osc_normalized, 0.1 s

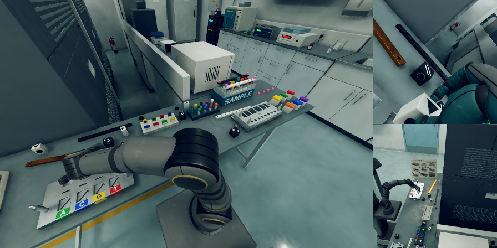R 407 312 103, 16 -1 -99, 99 0 16, 11, tips 13 22 105, 13 54 106, 5 38 53. Base. Camera 11 123 583, 62 -32 -72, -45 -89 0

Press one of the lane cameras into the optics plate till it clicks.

[0.000, 0.000, 0.000, 0.000, 0.000, 0.000, 1.00, 0.000, 0.000, 0.000, 0.000, 0.000, 0.000, 0.000, 0.000, 0.000, 0.000, 0.000, 0.000]
